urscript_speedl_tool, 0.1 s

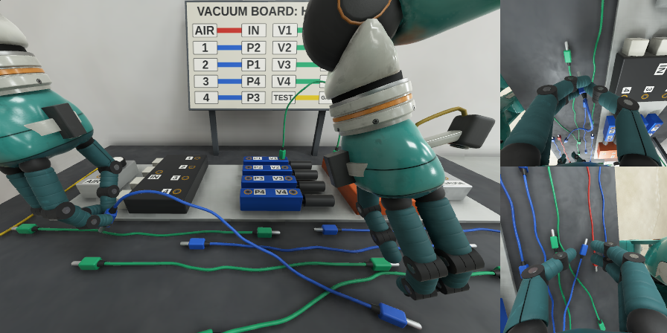R 158 175 113, 33 89 -31, -8 -30 -95, 21, tips 0 -20 145, 12 18 147, -12 18 146. L -199 165 182, 13 99 4, 8 -5 100, 0, tips 0 9 143, 12 2 143, -12 -12 147. Base. Head 0 29. Camera 247, 0 48 88, 100 0 0

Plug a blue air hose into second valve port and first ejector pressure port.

speedl(in_tool([-0.013, 0.015, 0.025, -0.18, 0.61, 0.05]), a=5) # right
rq_move(210) # right
set_thumb([0.000, 0.000, 0.000]) # right
set_index([0.000, 0.000, 0.000]) # right
set_middle([0.000, 0.000, 0.000]) # right
speedl(in_tool([0.000, 0.000, 0.000, 0.00, 0.00, 0.00]), a=5) # left
rq_move(255) # left
set_thumb([0.000, 0.000, 0.000]) # left
set_index([0.000, 0.000, 0.000]) # left
set_middle([0.000, 0.000, 0.000]) # left
set_base([0.000, 0.000, 0.00])
set_head([0.00, 0.00])
